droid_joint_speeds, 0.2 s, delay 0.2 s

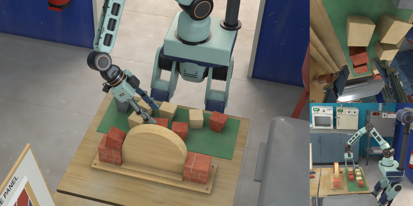R joints 48 44 27 101 16 62 -133, 449 -54 91, -10 63 -77, -99 -15 1, 68. Torso joints 367. Base. Camera 1744 302 1372, -71 -19 -68, -27 96 1

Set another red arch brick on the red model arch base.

[-0.06, 0.19, -0.02, 0.06, -0.02, -0.25, -0.04, 0.51, 0.000, 0.000, 0.000, 0.00]
